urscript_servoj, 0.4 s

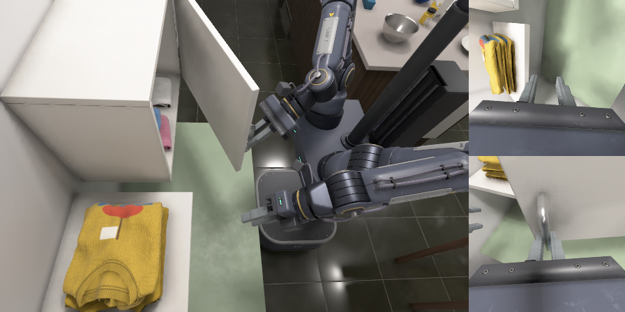R joints -44 29 20 103 -80 45 85, 424 163 1170, 74 34 -58, 42 -91 0, 12. L joints -21 -17 -35 121 -28 22 -94, 430 368 1136, 75 2 -66, -66 -2 -75, 33. Torso joints 544. Base. Camera 532 553 1735, -10 -51 -85, -100 5 9
servoj([-0.7758, 0.5093, 0.3514, 1.8002, -1.3994, 0.7910, 1.4866]) # right
rq_move(227) # right
servoj([-0.3644, -0.2976, -0.6074, 2.1131, -0.4867, 0.3922, -1.6374]) # left
rq_move(179) # left
set_torso([0.544])
set_base([0.000, 0.000, 0.0000])

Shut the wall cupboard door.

servoj([-0.7749, 0.6581, 0.3134, 1.5939, -1.3928, 0.8287, 1.4355]) # right
rq_move(255) # right
servoj([-0.3665, -0.2980, -0.6093, 2.1120, -0.4848, 0.3935, -1.6395]) # left
set_base([0.000, 0.000, 0.0001])
